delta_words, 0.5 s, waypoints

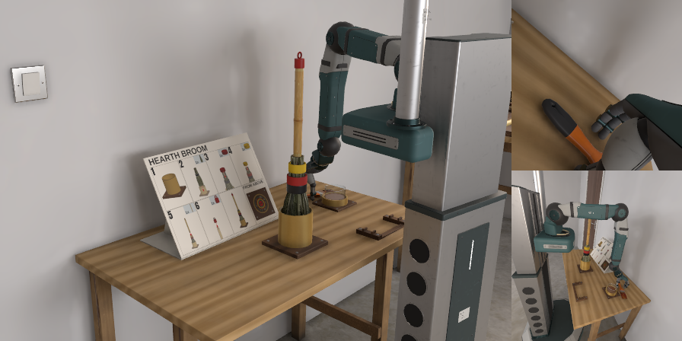R 182 703 1951, 5 100 4, -53 0 85, 51, tips 15 14 124, 21 80 125, 4 79 126. Base. Camera 719, 0 30 95, 100 0 0

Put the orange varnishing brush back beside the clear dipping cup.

R up 21 near 1 tipaway 0 close 1t500499500i500500500m501500500 B500500500
